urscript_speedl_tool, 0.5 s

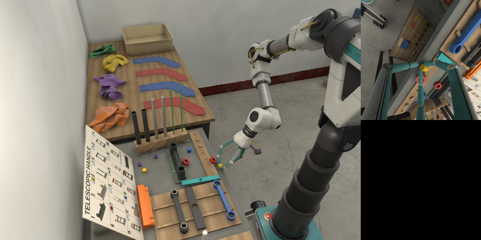R 183 935 758, -47 87 -14, -83 -49 -25, 19, tips 0 -15 199, 15 8 200, -14 8 200. Base. Camera 951, -1 65 76, 100 2 0

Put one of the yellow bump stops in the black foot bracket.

speedl(in_tool([-0.001, 0.061, -0.018, 0.36, 0.19, -0.38]), a=5)
rq_move(249)
set_thumb([0.000, 0.000, 0.000])
set_index([-0.005, -0.002, -0.003])
set_middle([0.002, 0.000, -0.002])
set_base([0.000, 0.000, 0.000])
